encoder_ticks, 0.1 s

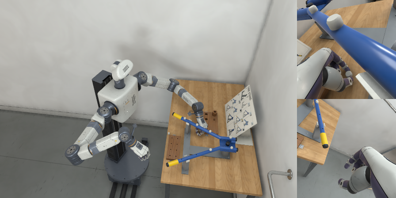R joints 79 84 -56 130 81 -78 38, 440 -320 1083, 0 0 -100, 99 15 0, 17, tips 15 24 125, 15 69 125, 6 43 74, -10 40 66, -21 39 59. L joints 43 46 -48 86 71 -54 6, 611 227 818, -10 -24 -97, -92 39 0, 4, tips 15 -32 124, 16 -60 125, 6 -44 70, -10 -40 62, -21 -39 56. Torso joints 674. Base. Camera 949 -1024 2425, -39 60 -70, 85 52 -3
2942,3009,1410,3531,2975,1156,2480,17,15,24,125,15,69,125,6,43,74,-10,40,66,-21,39,59,2539,2572,1501,3022,2857,1438,2111,4,15,-32,124,16,-60,125,6,-44,70,-10,-40,62,-21,-39,56,674,0,0,2048

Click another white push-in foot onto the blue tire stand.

2942,3010,1410,3531,2975,1156,2480,17,15,25,125,15,68,125,6,44,74,-10,41,66,-21,39,59,2539,2572,1501,3022,2857,1438,2111,0,16,-44,121,18,-49,122,6,-44,67,-10,-40,59,-21,-39,55,674,0,0,2048
